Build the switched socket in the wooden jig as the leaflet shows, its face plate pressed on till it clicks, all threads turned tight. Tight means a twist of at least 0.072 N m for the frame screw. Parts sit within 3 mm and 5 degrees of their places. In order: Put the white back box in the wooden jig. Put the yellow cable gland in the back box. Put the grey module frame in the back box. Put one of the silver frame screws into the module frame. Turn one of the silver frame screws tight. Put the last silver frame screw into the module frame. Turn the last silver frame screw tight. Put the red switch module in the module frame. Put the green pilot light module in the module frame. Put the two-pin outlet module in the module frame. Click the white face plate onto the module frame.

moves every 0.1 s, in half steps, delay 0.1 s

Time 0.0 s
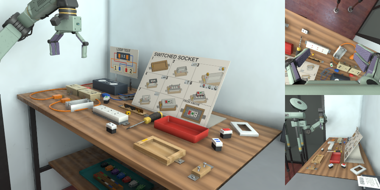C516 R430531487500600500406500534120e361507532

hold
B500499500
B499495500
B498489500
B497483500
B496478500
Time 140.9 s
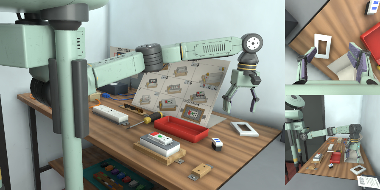C516 R596573474499600499400499491092e506528480

R548542538503518497500
R526540519503512497500
R512524509
R505508503
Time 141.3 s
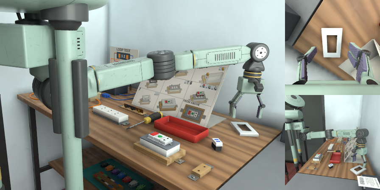C516 R605581481500600499400500503092e516532467

hold
hold
hold
hold
hold
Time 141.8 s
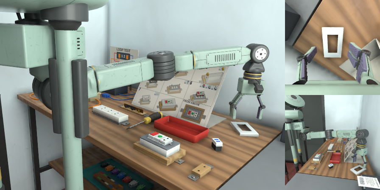C516 R605581482501600500400501503092e516533467

R500526500
R500550500
R500558500
R500544500
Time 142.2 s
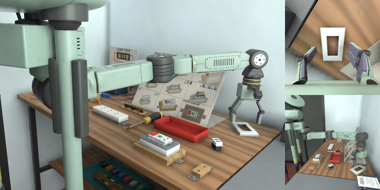C516 R605588482501600500400501503092e516536469

R500522500
R500508500
R500500500502500500500
R500500498502500500472
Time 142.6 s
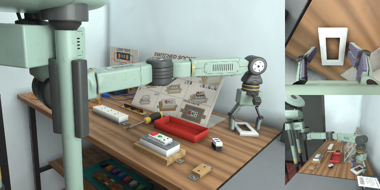C516 R605592482500600500400500503092e515538470

hold
R500500500
hold
hold
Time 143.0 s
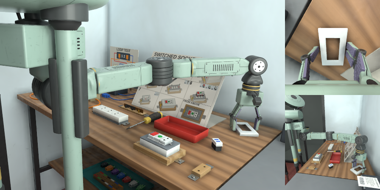C516 R605592481500600501400500503076e515538470

hold
hold
hold
R500500500500500500490
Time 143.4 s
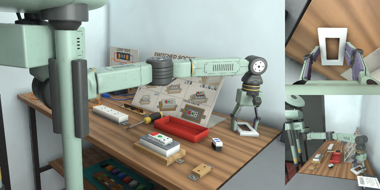C516 R605592481500600501400500503071e515538470

hold
hold
hold
R499468498500496500500
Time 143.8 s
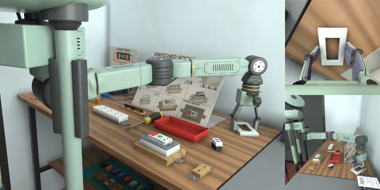C516 R605592481500600501400500503071e515538470

R493436494500494500500
R476412478500488500500
R458414459498482501500
R436432440498476501500
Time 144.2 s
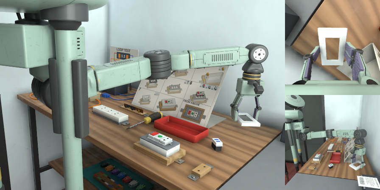C516 R602579478501600501400501496071e513533472

R419458425498474501500
R406480418498472501500
R400492419498472501500
R394498419497470503500
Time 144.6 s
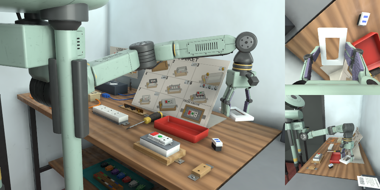C516 R585571463502600501403502477071e500527485

R391500423497470503500e447500541
R387502430497468503500
R386502436497468503500
R380502441497470503500
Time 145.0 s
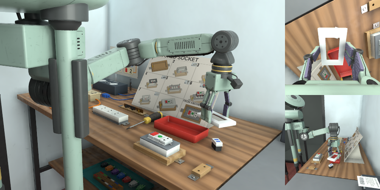C516 R559571445501600501412502453071e485525496

R379502445498470501500
R378500451498472501500
R377500456499474504500
R386506463499476504500
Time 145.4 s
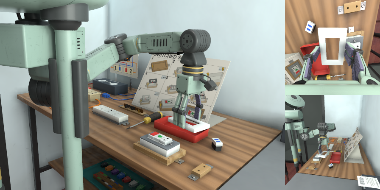C516 R536571436502600501421502438071e475522501

R397514467498480501500
R429526477498486501500
R462536489
R487530495499496504500
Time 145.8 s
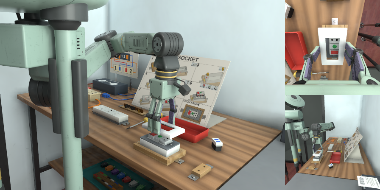C516 R518575430501600501430501429071e466520504

hold
hold
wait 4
R500502500
R500504500498502500500
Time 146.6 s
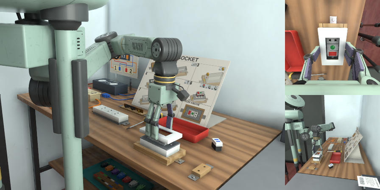C516 R517577430500600500431500428071e466521504

R500506498
R500506500e504512501
R500508500
R500512500
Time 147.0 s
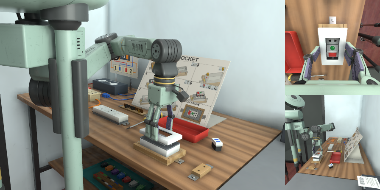C516 R517578430500600500430500428071e466522504

R500514500
R500514500
R500514500
R500516500
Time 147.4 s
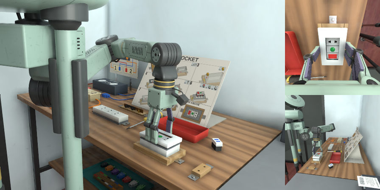C516 R517581430500600499430500428071e466524505

R500516500
R500518500
R500524500
R500528500
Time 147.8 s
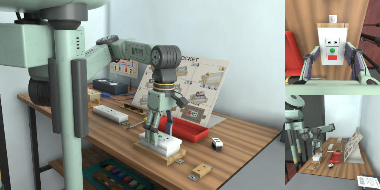C516 R517583430500600500430501428071e467524505

hold
hold
R500522500
R500514500
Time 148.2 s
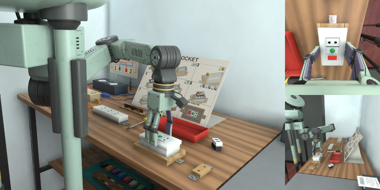C516 R517583430501600500430500428071e466524505

R500508500500500500500
R500502500
hold
R500500500
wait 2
R500500500500500500511
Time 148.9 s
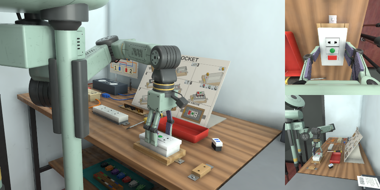C516 R517583430501600500430500428071e466524505

hold
hold
hold
hold
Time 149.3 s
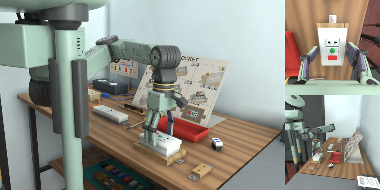C516 R517583430501600500430500428082e466524505

hold
R500486500
R500460500
R502432500
R500414500
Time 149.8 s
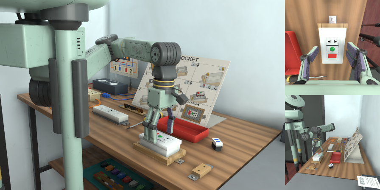C516 R517579430501600500430500428082e466522504

R500412500
R500422500
R500444500
R500474500
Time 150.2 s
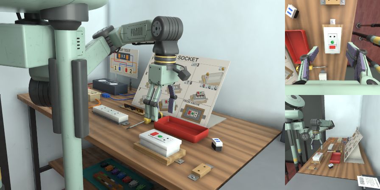C516 R517561430501600500430500428082e464515502

hold
hold
hold
hold
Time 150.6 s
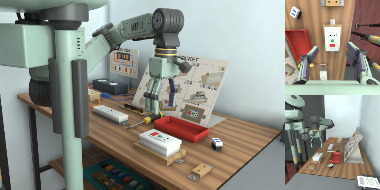C516 R517558430501600500430500428082e464513502

hold
hold
hold
hold
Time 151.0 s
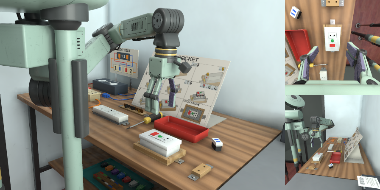C516 R517558430501600500430500428082e464513502

hold
hold
hold
hold
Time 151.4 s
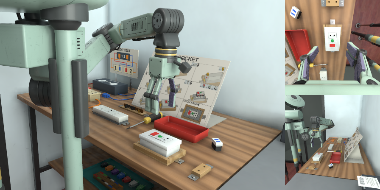C516 R517558430501600500430500428082e464513502

done
